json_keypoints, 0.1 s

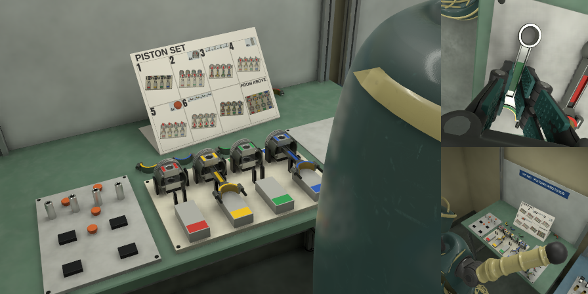R 448 -429 24, 0 -1 -100, 96 -27 0, 15. Base. Camera -108 410 675, 72 -46 -52, -56 -82 -5
{"arm": {"points": [448.4, -428.0, 144.2, 431.5, -424.5, 24.2, 464.9, -433.9, 24.3]}, "base": [0.0, 0.0, 0.000]}

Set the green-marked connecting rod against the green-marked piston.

{"arm": {"points": [448.4, -428.3, 148.6, 438.7, -426.9, 28.5, 457.9, -432.3, 28.6]}, "base": [-0.1, 0.0, 0.000]}
